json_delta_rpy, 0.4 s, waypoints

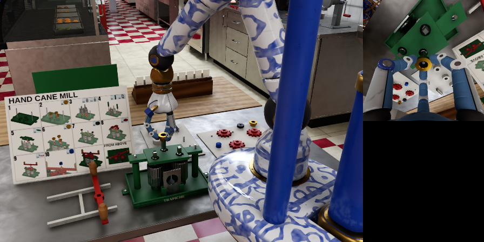R 390 168 181, 0 1 -100, 100 7 0, 27, tips 0 -22 145, 19 10 145, -18 10 146. Base. Camera -417 630 689, 75 -49 -44, -55 -83 -1

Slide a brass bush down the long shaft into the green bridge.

{"arm": {"position": {"x": -0.4, "y": 0.2, "z": -28.5}, "rotation": {"roll": -0.7, "pitch": -2.7, "yaw": 0.2}, "grip": 0.09, "thumb": {"thumb_x": 0.0, "thumb_y": 15.8, "thumb_z": -7.4}, "index": {"index_x": -20.1, "index_y": -10.7, "index_z": -11.1}, "middle": {"middle_x": 20.3, "middle_y": -11.0, "middle_z": -11.8}}, "base": {"forward": 0.1, "left": 0.0, "turn_left": 0.0}}
